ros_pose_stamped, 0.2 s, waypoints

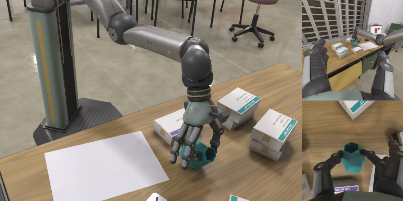R 642 -658 80, 27 -31 -91, -70 -71 4, 41, tips 0 -31 145, 23 89 139, 0 28 146, -23 89 139. L 528 27 368, 19 -98 -7, -98 -18 -5, 126, tips 0 76 145, 23 -74 147, 0 -74 147, -23 -74 147. Camera 577 -1246 646, -12 80 -59, 98 20 7
right_pose: {position: {x: 0.6424, y: -0.6575, z: 0.0799}, orientation: {x: 0.906, y: -0.365, z: 0.189, w: 0.098}}
right_gripper: {position: 0.0415}
right_thumb: {thumb_x: 0.0000, thumb_y: -0.0315, thumb_z: 0.1447}
right_index: {index_x: 0.0230, index_y: 0.0890, index_z: 0.1388}
right_middle: {middle_x: 0.0000, middle_y: 0.0277, middle_z: 0.1465}
right_ring: {ring_x: -0.0230, ring_y: 0.0890, ring_z: 0.1388}
left_pose: {position: {x: 0.5279, y: 0.0266, z: 0.3683}, orientation: {x: 0.552, y: -0.481, z: 0.536, w: 0.421}}
left_gripper: {position: 0.1261}
left_thumb: {thumb_x: 0.0000, thumb_y: 0.0758, thumb_z: 0.1449}
left_index: {index_x: 0.0230, index_y: -0.0741, index_z: 0.1465}
left_middle: {middle_x: 0.0000, middle_y: -0.0741, middle_z: 0.1465}
left_ring: {ring_x: -0.0230, ring_y: -0.0741, ring_z: 0.1465}

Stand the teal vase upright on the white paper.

right_pose: {position: {x: 0.6384, y: -0.6531, z: 0.0884}, orientation: {x: 0.887, y: -0.362, z: 0.265, w: 0.111}}
right_gripper: {position: 0.0263}
right_thumb: {thumb_x: 0.0000, thumb_y: -0.0279, thumb_z: 0.1441}
right_index: {index_x: 0.0230, index_y: 0.0891, index_z: 0.1387}
right_middle: {middle_x: 0.0000, middle_y: 0.0234, middle_z: 0.1448}
right_ring: {ring_x: -0.0230, ring_y: 0.0891, ring_z: 0.1387}
left_pose: {position: {x: 0.5280, y: 0.0270, z: 0.3682}, orientation: {x: 0.551, y: -0.481, z: 0.536, w: 0.421}}
